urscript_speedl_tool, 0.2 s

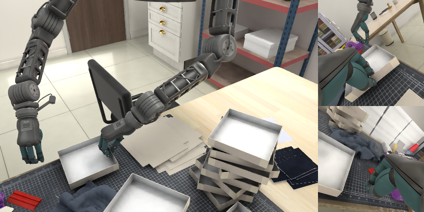R -388 656 619, 5 98 -18, 27 -19 -94, 0, tips 14 39 124, 21 48 125, 4 49 125, -12 51 122. L -170 673 678, -21 97 -7, 92 22 33, 0, tips 15 -40 124, 21 -52 126, 4 -51 124, -13 -48 122. Base. Camera 714, 0 58 81, 100 0 0

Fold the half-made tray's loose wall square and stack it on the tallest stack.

speedl(in_tool([0.000, 0.000, 0.000, 0.00, 0.00, 0.00]), a=5) # right
rq_move(254) # right
set_thumb([0.000, 0.000, 0.000]) # right
set_index([0.000, 0.000, 0.000]) # right
set_middle([0.000, 0.000, 0.000]) # right
set_ring([0.000, 0.000, 0.000]) # right
speedl(in_tool([-0.009, -0.026, -0.175, 0.00, -0.03, -0.14]), a=5) # left
rq_move(255) # left
set_thumb([0.000, 0.000, 0.000]) # left
set_index([0.000, 0.000, 0.000]) # left
set_middle([0.000, 0.000, 0.000]) # left
set_ring([0.000, 0.000, 0.000]) # left
set_base([0.000, 0.000, 0.00])
